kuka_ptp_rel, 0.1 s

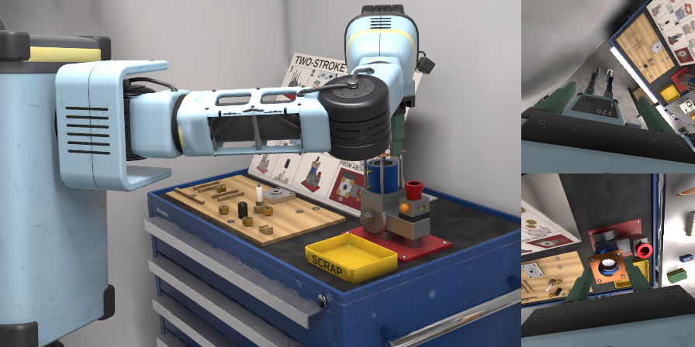R joints 93 85 -67 97 -88 107 -134, 365 -545 174, -1 1 -100, -56 -83 0, 57. L joints 163 -2 -117 58 -25 105 -126, 361 -11 478, 0 0 -100, 0 -100 0, 110. Torso joints 507. Base. Camera -997 -889 558, 88 37 -29, 37 -93 -6

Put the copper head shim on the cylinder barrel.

R: PTP_REL {A1 -0.21, A2 0.10, A3 -0.10, A4 0.14, A5 -0.01, A6 -0.32, A7 0.03}
R: GRIP(44.7)
